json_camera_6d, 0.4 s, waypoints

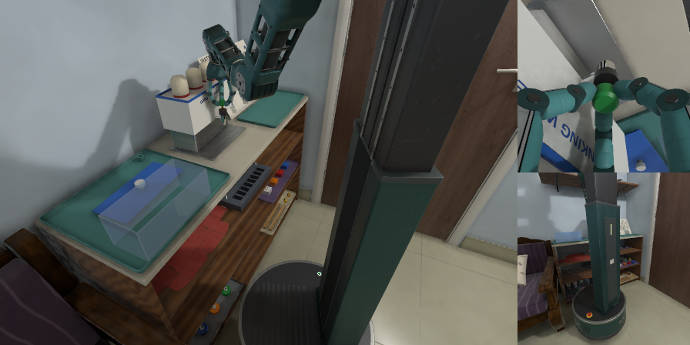R -140 -268 1020, -1 79 61, 7 61 -79, 19, tips 0 -17 151, 17 10 152, -15 9 151. Base. Camera 1362, -2 -79 -61
{"arm": {"position": [-0.140, -0.268, 1.020], "rotation": [0.997, -0.034, 0.066, 0.073, 0.610, -0.789], "gripper": 0.019, "thumb": [0.000, -0.017, 0.151], "index": [0.017, 0.010, 0.152], "middle": [-0.015, 0.009, 0.151]}, "base": [0.000, 0.000, 0.000]}

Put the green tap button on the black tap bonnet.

{"arm": {"position": [-0.140, -0.268, 1.020], "rotation": [0.997, -0.034, 0.066, 0.073, 0.610, -0.789], "gripper": 0.024, "thumb": [0.000, -0.020, 0.151], "index": [0.018, 0.010, 0.152], "middle": [-0.017, 0.010, 0.151]}, "base": [0.000, 0.000, -0.001]}
